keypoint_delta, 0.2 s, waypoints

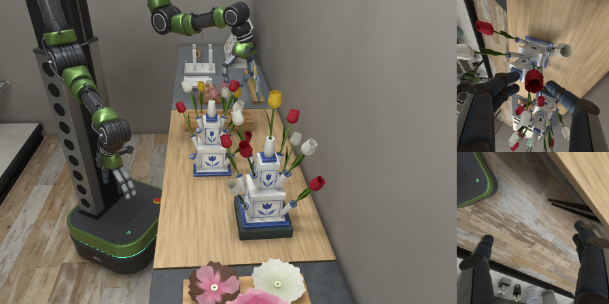R -356 792 921, 9 99 -10, 75 -13 -64, 126, tips 0 -75 146, 12 74 147, -12 74 147. L 37 544 1260, -29 90 -31, 93 35 14, 42, tips 0 30 145, 12 -29 147, -12 -29 147. Base. Camera 873, 1 57 82, 100 -2 0

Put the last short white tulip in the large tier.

R500500500499501500499501500i500500500m500500500 L506470518507503509500501501t500500500i500500500 B500500500
